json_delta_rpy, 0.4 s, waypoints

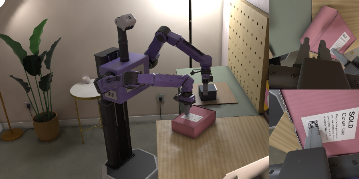R 536 -7 94, 0 0 -100, 100 -5 0, 0. L 553 197 145, 23 -44 -87, 40 -77 50, 22. Base. Camera 1428 -1464 1063, -61 68 -42, 77 64 -8

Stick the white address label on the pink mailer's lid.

{"right": {"position": {"x": -0.3, "y": 0.7, "z": 4.1}, "rotation": {"roll": 0.0, "pitch": 0.1, "yaw": 0.0}}, "left": {"position": {"x": -1.3, "y": -0.5, "z": 0.2}, "rotation": {"roll": -0.4, "pitch": 0.1, "yaw": -0.1}}}
